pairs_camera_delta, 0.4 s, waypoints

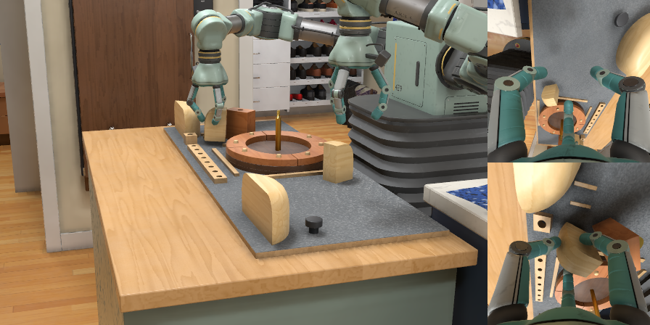R -88 -121 1838, 1 96 28, 100 1 -4, 36, tips 0 -22 144, 26 13 146, -25 13 146. L 210 -98 1332, 0 96 28, -56 23 -80, 75, tips 0 46 147, 39 -23 146, -39 -23 146. Base. Camera 479, 0 -96 -28

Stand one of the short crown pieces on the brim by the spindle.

R: position x=+44 y=-34 z=-36 rotation rx=+0.2 ry=+20.0 rz=+6.1 grip=-17 thumb thumb_x=+0 thumb_y=+2 thumb_z=-1 index index_x=-20 index_y=-3 index_z=-7 middle middle_x=+20 middle_y=-4 middle_z=-8 | L: position x=+0 y=+0 z=+0 rotation rx=-0.1 ry=+0.0 rz=+0.0 grip=-1 thumb thumb_x=+0 thumb_y=+0 thumb_z=+0 index index_x=-1 index_y=+0 index_z=+0 middle middle_x=+0 middle_y=+0 middle_z=+0 | base forward=+0 left=+0 turn_left=+0.0
